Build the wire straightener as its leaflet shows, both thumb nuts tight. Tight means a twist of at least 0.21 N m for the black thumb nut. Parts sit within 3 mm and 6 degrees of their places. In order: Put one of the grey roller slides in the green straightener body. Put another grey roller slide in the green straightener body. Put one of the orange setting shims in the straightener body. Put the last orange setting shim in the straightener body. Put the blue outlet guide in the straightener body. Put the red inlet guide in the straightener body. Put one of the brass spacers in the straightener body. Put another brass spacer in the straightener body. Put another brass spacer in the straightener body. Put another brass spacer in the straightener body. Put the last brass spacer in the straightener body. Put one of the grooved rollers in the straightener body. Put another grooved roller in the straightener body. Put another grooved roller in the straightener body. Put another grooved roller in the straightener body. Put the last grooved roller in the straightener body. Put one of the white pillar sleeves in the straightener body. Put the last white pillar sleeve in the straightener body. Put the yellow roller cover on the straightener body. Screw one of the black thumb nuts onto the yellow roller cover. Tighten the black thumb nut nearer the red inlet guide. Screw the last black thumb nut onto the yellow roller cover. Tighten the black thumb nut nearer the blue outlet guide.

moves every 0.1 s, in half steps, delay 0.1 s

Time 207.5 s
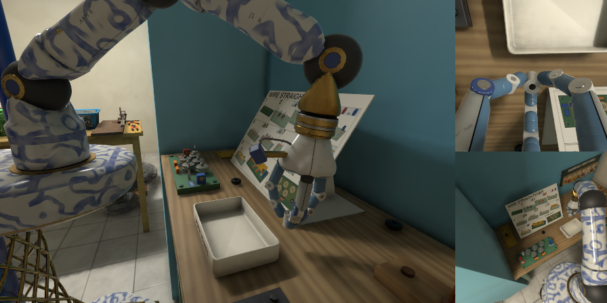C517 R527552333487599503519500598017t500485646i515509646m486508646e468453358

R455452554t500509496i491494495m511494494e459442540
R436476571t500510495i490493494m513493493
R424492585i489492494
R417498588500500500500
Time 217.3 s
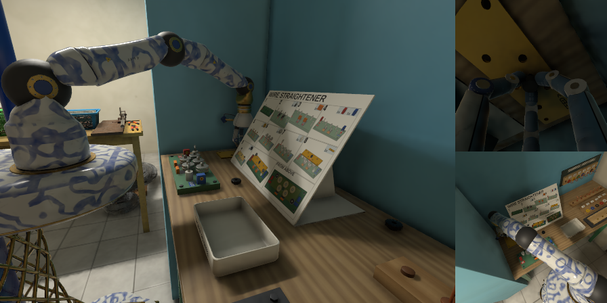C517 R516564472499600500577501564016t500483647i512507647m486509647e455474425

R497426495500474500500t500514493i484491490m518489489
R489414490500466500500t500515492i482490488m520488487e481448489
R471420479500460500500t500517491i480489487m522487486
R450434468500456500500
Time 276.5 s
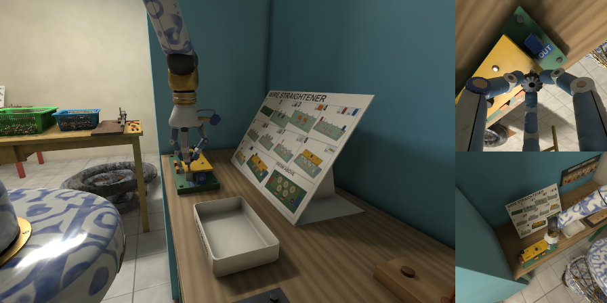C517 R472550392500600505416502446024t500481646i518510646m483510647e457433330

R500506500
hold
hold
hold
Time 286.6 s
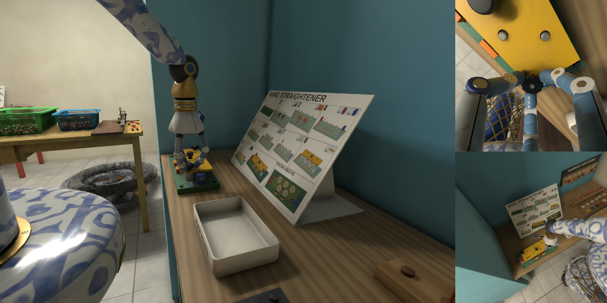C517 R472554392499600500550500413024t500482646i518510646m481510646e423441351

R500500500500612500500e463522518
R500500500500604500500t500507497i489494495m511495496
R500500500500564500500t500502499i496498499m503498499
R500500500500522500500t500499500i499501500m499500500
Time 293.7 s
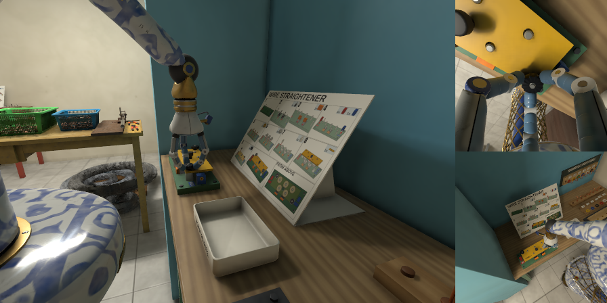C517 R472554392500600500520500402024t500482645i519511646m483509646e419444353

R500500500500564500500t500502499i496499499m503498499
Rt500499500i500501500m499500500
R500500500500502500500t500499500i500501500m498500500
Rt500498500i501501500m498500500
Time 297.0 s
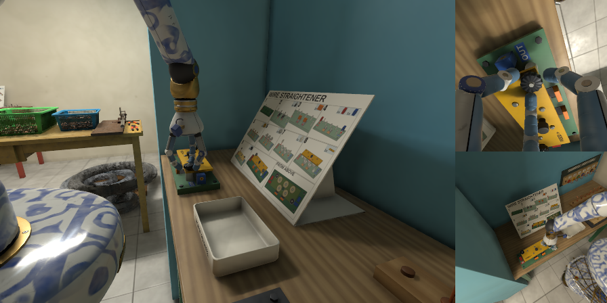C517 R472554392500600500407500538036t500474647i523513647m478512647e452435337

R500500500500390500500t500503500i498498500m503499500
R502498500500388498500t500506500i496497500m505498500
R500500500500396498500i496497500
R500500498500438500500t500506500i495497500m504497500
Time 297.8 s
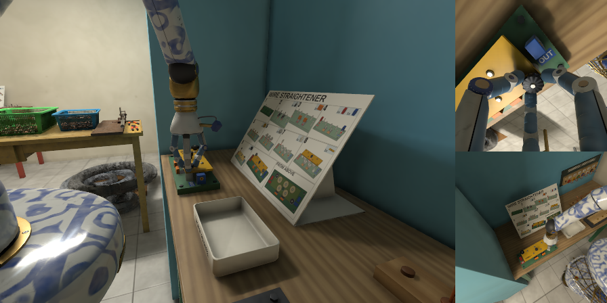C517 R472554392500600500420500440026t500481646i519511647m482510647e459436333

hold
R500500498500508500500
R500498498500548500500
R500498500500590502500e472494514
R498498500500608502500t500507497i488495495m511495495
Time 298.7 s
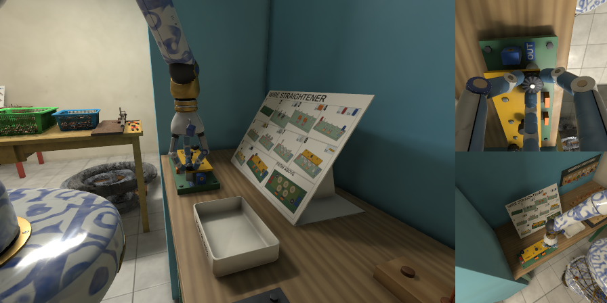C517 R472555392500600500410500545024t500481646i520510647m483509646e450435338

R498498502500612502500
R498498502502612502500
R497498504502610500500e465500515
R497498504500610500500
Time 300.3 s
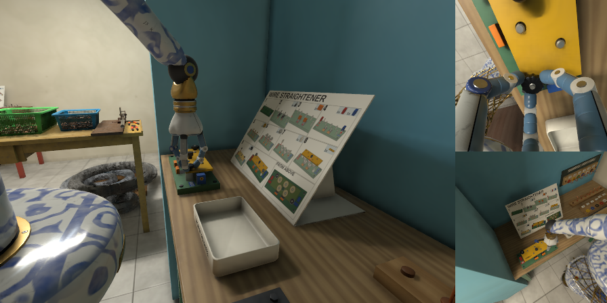C517 R472555392500600499581500441024t500482646i518511646m482509646e426440350

R502500500500610500500
R502500500500610500500
R500500498500604500500t500507497i489495495m512496495
R500500498500564500500t500502499i496498499m504498499
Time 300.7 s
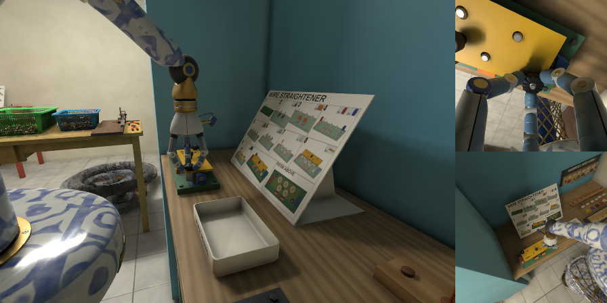C517 R472555392500600500509500400024t500482646i519511647m482510646e419444354

R500500498500522500500t500499500i500501500m499500500
Rt500499500i500501500m499501500
Rt500499500i501501500m498501500
Rt500498500i501502500m498501500
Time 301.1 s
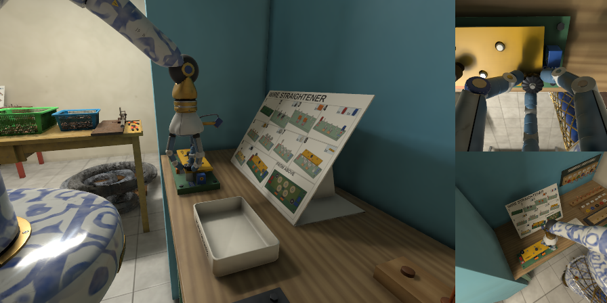C517 R472555392500600500480500402029t500479646i521512647m480511647e417445355

Rt500497500i503502500m497502500
Rt500497500m498501500
Rt500497500i501500500m499501500
hold
R500500500500492500500t500498500e495504503
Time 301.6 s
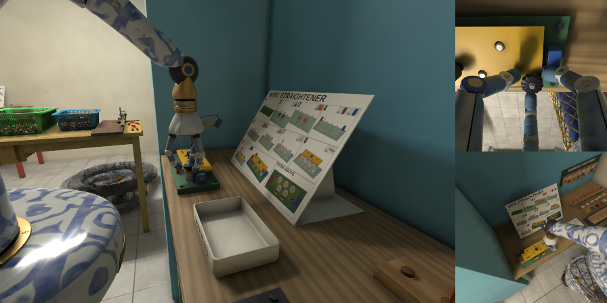C517 R472555392500600500480500402035t500475646i523513647m478512647e417445355

R500500500500452500500
R500498500500412500500
R500498500500394500500m499501500
R500498502500390498500i500498499
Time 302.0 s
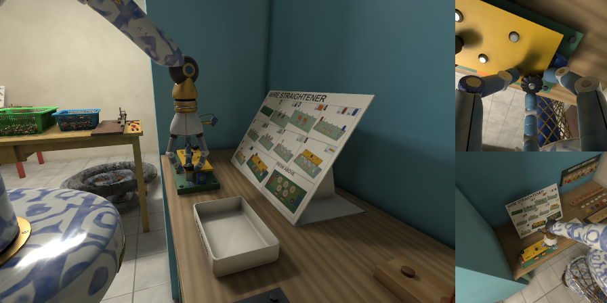C517 R472555392500600500536500407037t500474646i521518647m478512647e421442353

R500498502500390498500i500496499
R499498504502390500500
R502500502500390500500i502495500
R502498500500390500500i501498500e528490486
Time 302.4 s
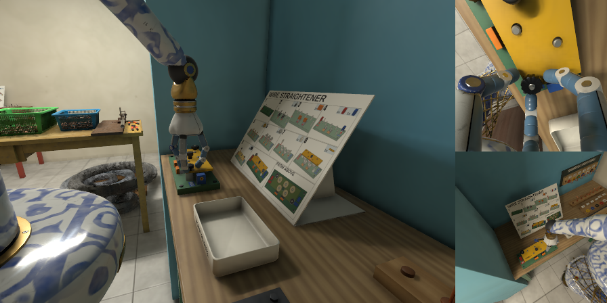C517 R472555392500600500593500465036t500474646i522514647m477513647e428439349

R500498500500390500500
R500500500500390500500
R500500500500390500500
R500498500500390500500
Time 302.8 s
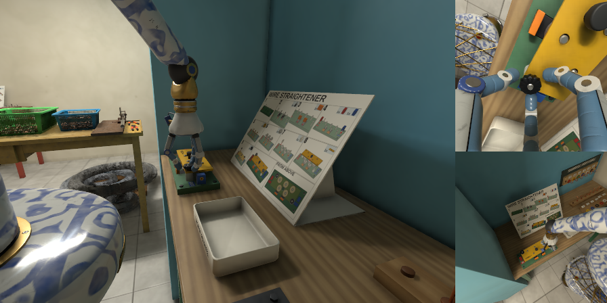C517 R472555392500600500588500547036t500474646i523513647m477513647e435437345

R500498498500390500500
R502500498500392500500
R502500500500390500500e524498490
R500498500500390500500
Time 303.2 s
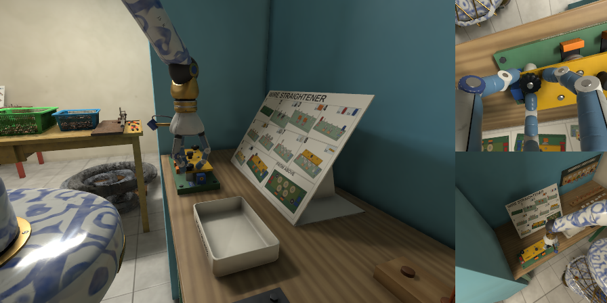C517 R472555392500600500524500597036t500474646i523513647m477513647e441435342

R498498500498392500500
R500500500498392498500
R500500500500390500500
R500500500500390500500
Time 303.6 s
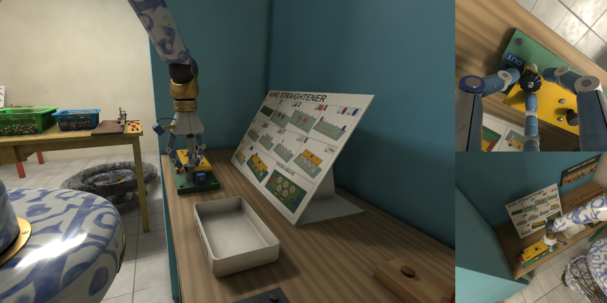C517 R472555392500600500443500582036t500474646i523513647m477513647e447435339

R502500500500392500500
R500500498500390500500t500503500i497499500m502499500
R500498498500390500500t500505500i496498500m504497500
R500498500500398500500i496498500e520502491
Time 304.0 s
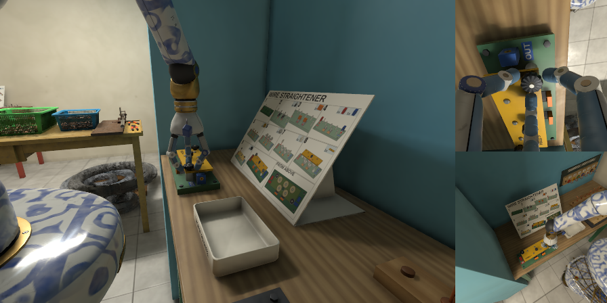C517 R472555392500600500401500512032t500477646i521512647m479512647e454435336

R500500500500438500500t500505500i496497500m504497500
R500500500500480500500t500505500i500499500m505498500
R500500500t500499500m505498500
Rt500503498i496497498m503499498
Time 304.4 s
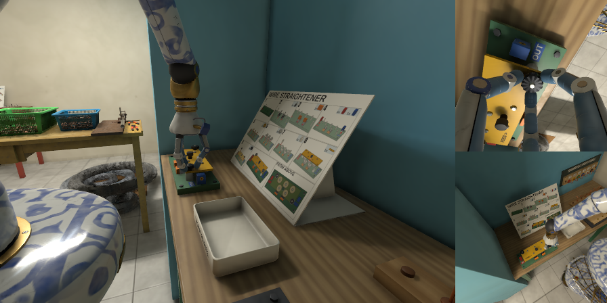C517 R472554392500600500401500484027t500479647i520512647m482510647e455436335

Rt500507497i490494496m507496496
Rt500509497i488493495m509495495
R500500500500508500500t500511496i486491493m512493494
R500500500500546498500t500517491i478486486m521488487
R500500502502588498500t500523487i470482479m529484480
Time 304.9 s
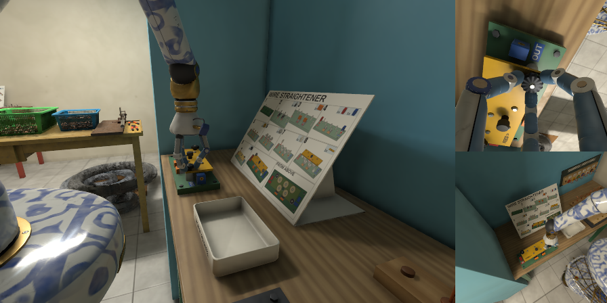C517 R472555392500600500400500500024t500481646i518510646m483510646e454435336

R500500502502606500500t500525485i468482477m530482478
R500498500502610502500t500528483i464481473m531480475
R500498500502610500500t500530480i461480469m533478471
R498498502500610500500t500532479i459480466m535477469
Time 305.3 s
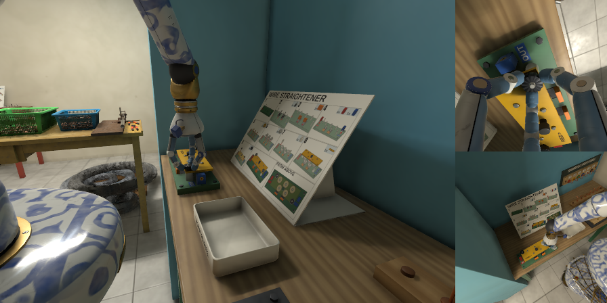C517 R472555392500600500432500574022t500482646i519509646m485510645e448435338

R498498502500610502500
R497498504502610502500i460480467e467502515
R497498504502610500500
R499498504502608500500
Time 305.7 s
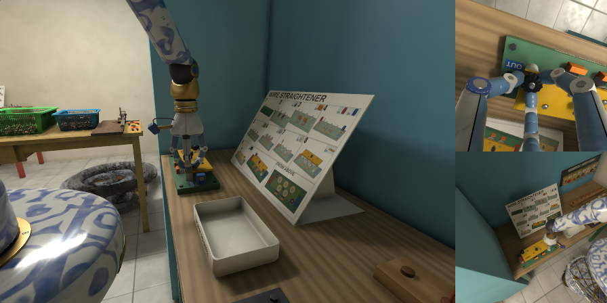C517 R472555391500600500510500599022t500482646i517510646m484509645e442435342

R499500504502610500500
R499498504502606500500
R499498506500582500500
R501500504500560500500i463478468m537479468
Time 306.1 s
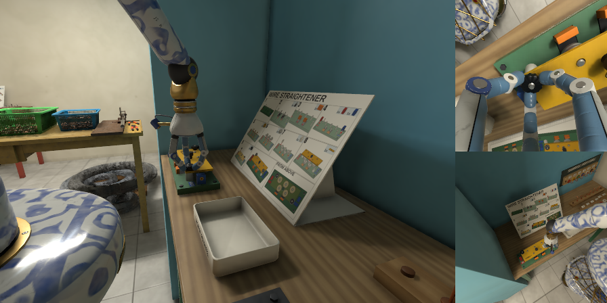C517 R472555392500600500575500566022t500482646i516511646m482508646e436436344

R501498504502548500500
R501498504502546500500m539481468
R501500504502546500500
R501498504500546500500e480504511
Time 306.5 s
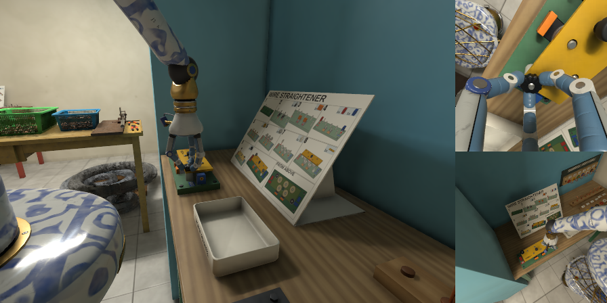C517 R472555392500600500594500534022t500482646i516511646m482508646e434437346

R501498504500546500500
R501500504502546498500
R501498504502546498500i464477468
R501498504500546500500
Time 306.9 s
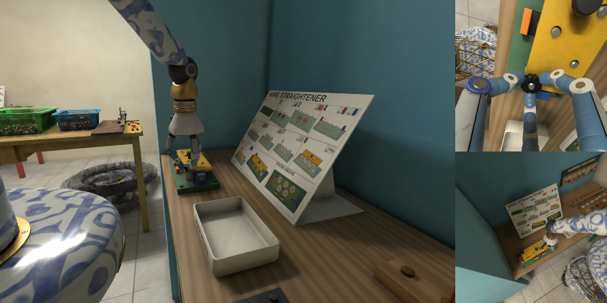C517 R472555392500600500600500503022t500482646i516511646m482508646e431437347

R501500504500546500500
R502500502502546500500
R502498502502546500500
R501498504500548500500
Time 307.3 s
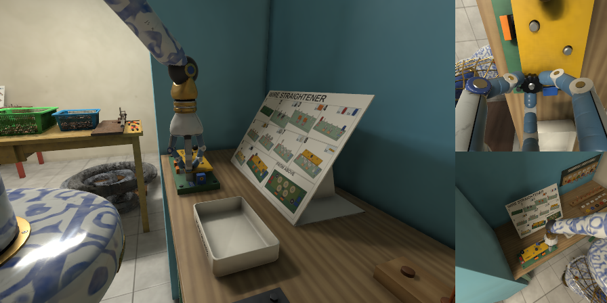C517 R472555392500600500593500463022t500482646i516510646m483509646e428439349

R501500504500548500500
R502500502502546498500
R502498502502546498500
R502498502500546500500
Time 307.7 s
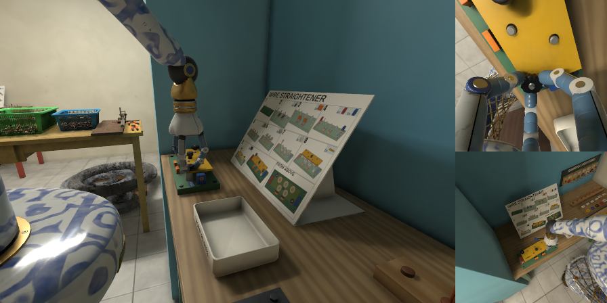C517 R472555392501600500574500433022t500482646i517509646m484510646e425440350

R502500502500546500500e482512511
R501500504500546500500
R502498502502548500500
R502500502502548500500t500530480i460481468m535475468
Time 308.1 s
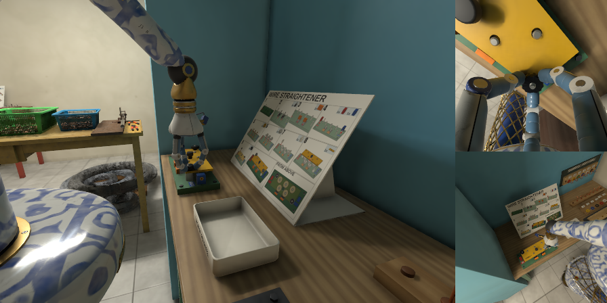C517 R472555392500600500545500411022t500483645i519507646m486513646e421442352

R504500503500548500500
R504498503500546500500i458484468m532472469
R504498503500548500500
R504500501500546500500i457484467m531471468
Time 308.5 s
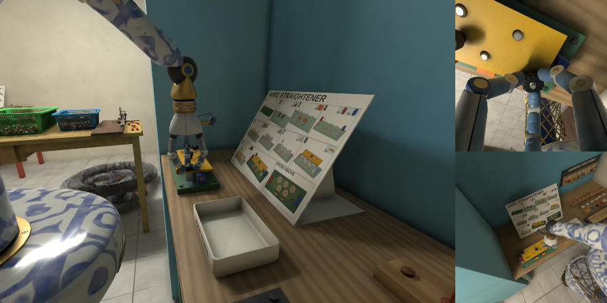C517 R472555392500600500511500401022t500483645i520507646m487513645e418444354

R504500501500534500500
R504500501500522500500i456486467m531470468
R504500501500518500500
R500500500500498500500
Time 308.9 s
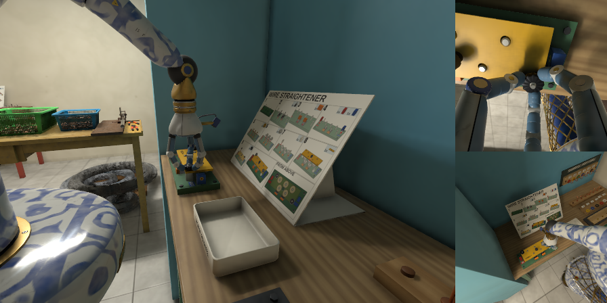C517 R472555392500600500491500400022t500483645i520507646m487513645e417445355

Rt501530480i456487467m530469468
hold
hold
Rt501530480i455487466m530469468
Rt501525485i461487473m528473474
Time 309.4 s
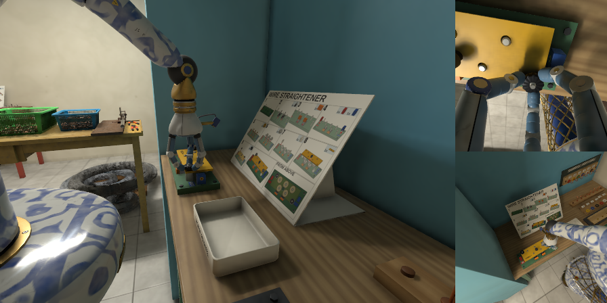C517 R472555392500600500496500400024t500482645i521508647m486513646e417445354

Rt500510495i484495493m512490493
Rt500499500i500500501m500500501
Rt500499500i500501500m499500500
Rt500499500i500501500m498500500
Rt500498499i501501499m498500499
Rt500495500i503503500m495501500
Rt500494501i503505500m493500500
Ri502505500
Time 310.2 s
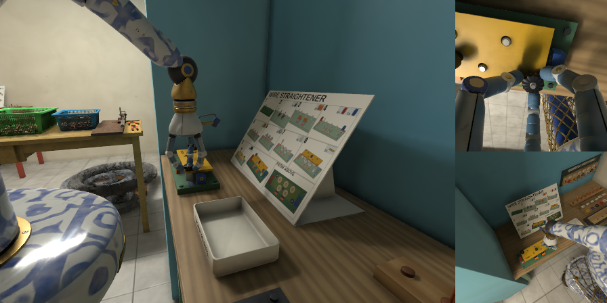C517 R472555392500600500495500400032t500477645i523510646m482515646e417445354

Ri501505500
Rt500499500i500503500m498499500
Rt500499500i499500500
hold
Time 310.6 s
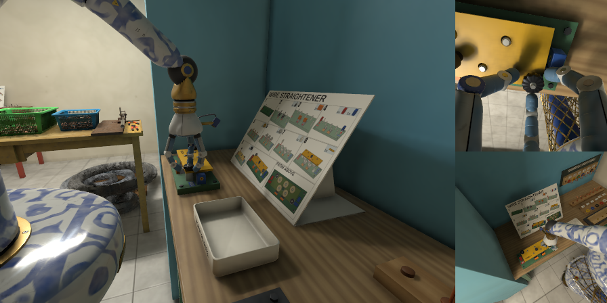C517 R472555392500600500495500400038t500474646i524514647m477513646e417445354

hold
R500480500
R498458500t500496500i503501500m497502500
R491440491t500491500i507504500m492505500
R487430480t500486500i512507500m488507500
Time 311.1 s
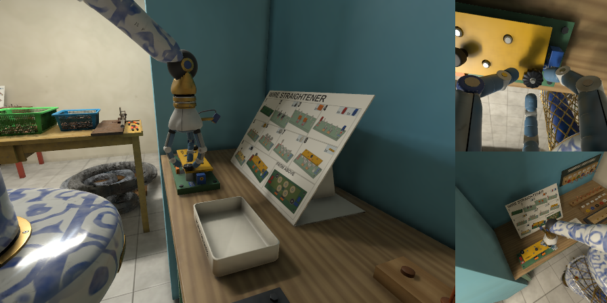C517 R471549392500600500495500400042t500471646i525514647m475514646e416440350

R477424464t500484500i515509500m485509500
R471422451t500487500i512507500m488507500
R468422444
R470426447t500497500e485454415
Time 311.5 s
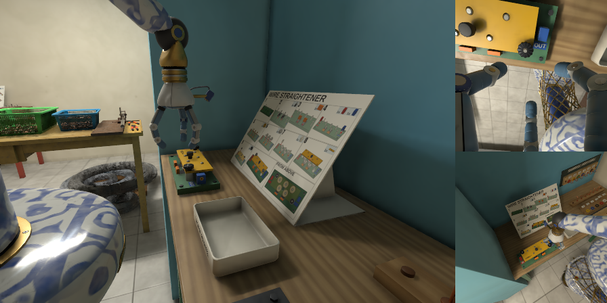C517 R466532383500600501495501400076t500454647i540523647m460523646e412428333

R476444458
R484466473
R492484487
hold
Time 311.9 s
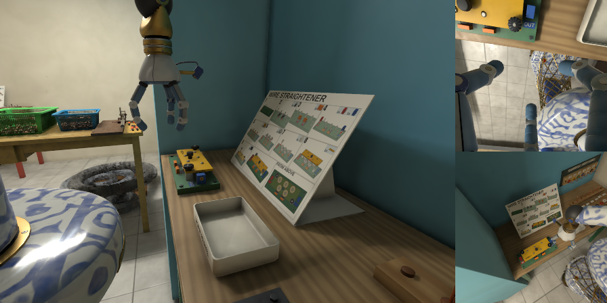C517 R462521375500600501495501400080t500452647i541524647m458524646e411423321

hold
hold
hold
hold
R500498502
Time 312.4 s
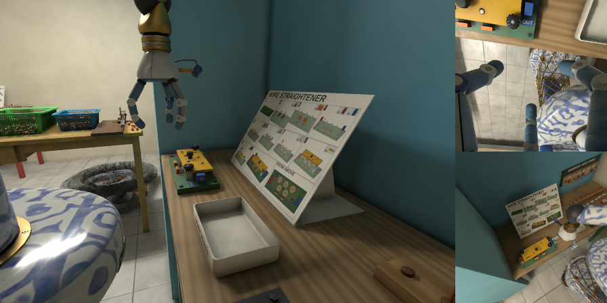C517 R462521375500600500495500400080t500452647i541524647m458524646e411423322

hold
hold
hold
hold
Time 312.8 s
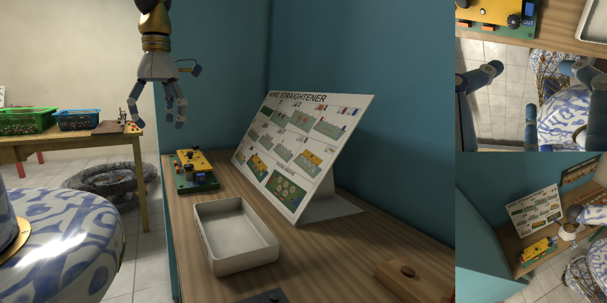C517 R461521376500600500495500400080t500452647i541524647m458524646e411423322

hold
hold
hold
hold
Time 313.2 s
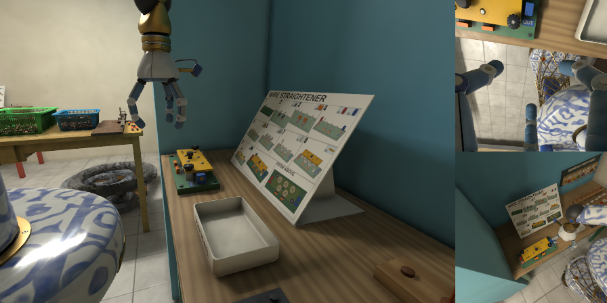C517 R461521376500600500495500400080t500452647i541524647m458524646e411423322

hold
hold
hold
hold
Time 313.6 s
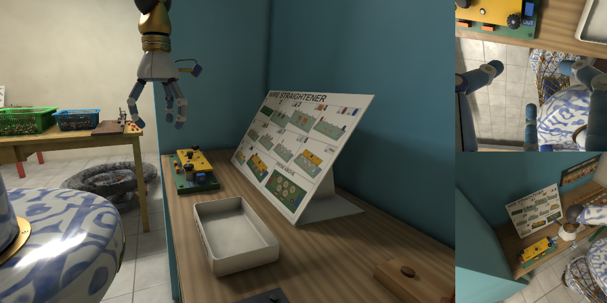C517 R461521376500600500495500400080t500452647i541524647m458524646e411423322

done
